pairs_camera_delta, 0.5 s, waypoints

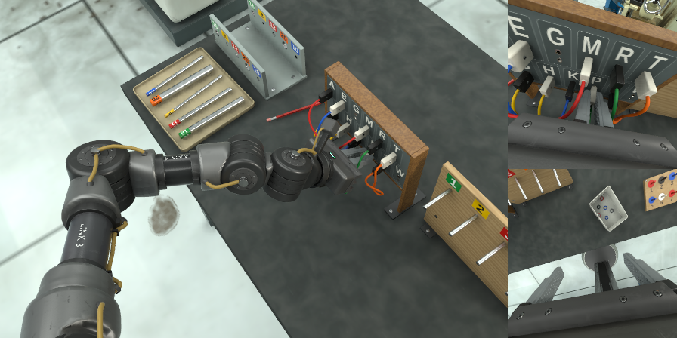R 262 269 559, 12 50 86, 48 72 -49, 110. L 215 -24 1047, 77 -16 62, 54 69 -49, 9. Base. Camera 1037, -12 -50 -86

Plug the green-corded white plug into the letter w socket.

R: position x=-1 y=+0 z=+0 | L: position x=-29 y=-4 z=-38 rotation rx=+0.0 ry=-0.1 rz=+0.2 grip=-9 | base forward=+0 left=+0 turn_left=+0.0
